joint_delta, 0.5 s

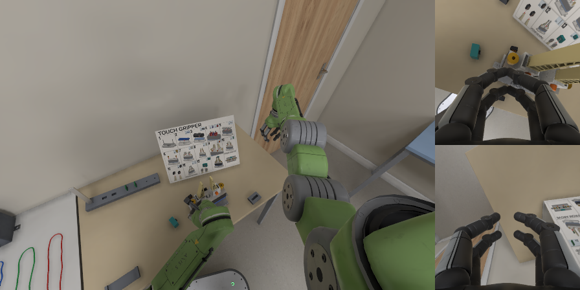R joints 21 60 26 3 146 107 35, 662 -421 202, 0 0 -100, -1 100 0, 22, tips 18 -19 146, 18 19 147, -18 19 146, -18 -19 146. L joints -55 -36 59 89 11 -125 -135, 377 3 147, 50 19 -84, 64 -74 21, 0, tips 18 4 146, 18 -6 146, -18 -5 146, -18 5 146. Torso joints 825. Base. Camera 111 -18 821, 66 -14 -74, -21 -98 0

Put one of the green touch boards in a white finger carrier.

R500501499501500499500499i500501500m500500500r500500500 L766492639435765392651500t500501499i500503499m500501499r500499499 B500500500
